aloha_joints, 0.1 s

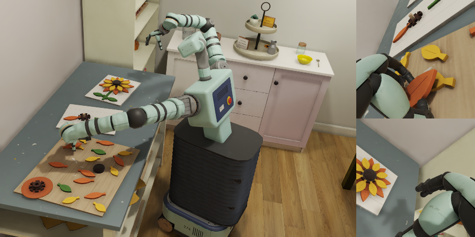R joints 146 68 -83 107 -118 108 -144, 516 -111 300, 0 0 -100, 100 0 0, 81, tips 13 -10 103, 18 89 104, 3 90 105. L joints 83 106 -96 58 -37 80 68, 485 614 26, 3 -8 -100, -76 65 -8, 17, tips 14 -19 91, 14 -59 91, 5 -37 55. Torso joints 102. Base. Camera -541 1630 1173, 36 -75 -56, -86 -49 10
[1.456, 1.842, -1.668, 1.020, -0.652, 1.403, 1.185, 0.21, 0.014, -0.019, 0.091, 0.014, -0.059, 0.091, 0.005, -0.037, 0.055, 2.551, 1.195, -1.440, 1.863, -2.056, 1.876, -2.516, 1.00, 0.013, -0.010, 0.103, 0.018, 0.089, 0.104, 0.003, 0.090, 0.105, 0.102, 0.000, 0.000, 0.000]

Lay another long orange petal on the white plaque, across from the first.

[1.502, 1.874, -1.646, 1.084, -0.768, 1.353, 1.289, 0.17, 0.014, -0.021, 0.089, 0.015, -0.056, 0.090, 0.005, -0.038, 0.054, 2.550, 1.193, -1.440, 1.862, -2.056, 1.876, -2.515, 1.00, 0.013, -0.010, 0.103, 0.018, 0.089, 0.104, 0.003, 0.090, 0.105, 0.102, 0.000, 0.000, 0.000]
